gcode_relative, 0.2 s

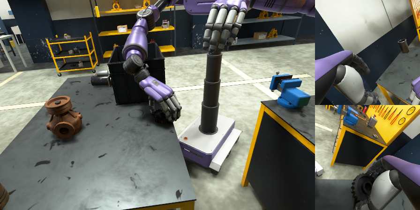R 816 49 948, -2 1 -100, -20 98 2, 127, tips 25 8 218, 37 160 219, 6 162 219, -22 155 213, -48 158 191. L 762 288 1348, 38 -6 -92, -90 -27 -35, 90, tips 27 -24 218, 37 -140 219, 7 -140 220, -22 -141 213, -48 -145 192. Camera 1525 625 1539, -65 -57 -50, -63 78 -7

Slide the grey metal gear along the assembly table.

T1 G91 G1 X-0.4 Y0.3 Z0.1 A0.0 B0.0 C0.0 S129.0
T1 M100 (thumb) -0.7 -12.5 -0.1
T1 M100 (index) 0.8 9.0 0.2
T1 M100 (middle) -1.1 5.8 0.1
T1 M100 (ring) -0.1 2.9 0.0
T1 M100 (little) 0.0 2.0 -1.0
T2 G91 G1 X0.0 Y0.0 Z0.0 A0.0 B0.0 C0.0 S89.4
